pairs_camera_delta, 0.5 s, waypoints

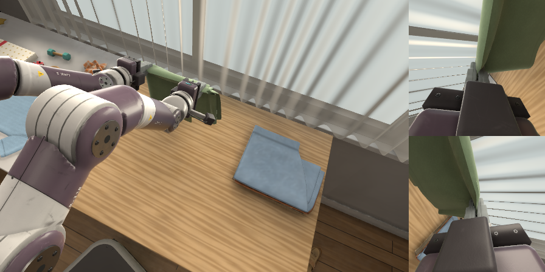R -13 -153 751, 37 -48 79, 21 -79 -58, 8. L -190 -228 791, 37 -47 80, -21 80 57, 8. Base. Camera 847, 5 -55 -83

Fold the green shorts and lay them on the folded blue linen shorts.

R: position x=+0 y=+0 z=-1 rotation rx=-0.5 ry=-0.2 rz=+0.2 grip=-3 | L: position x=-1 y=+0 z=-1 rotation rx=-0.2 ry=-0.2 rz=+0.1 grip=-3 | base forward=+0 left=+0 turn_left=+0.0
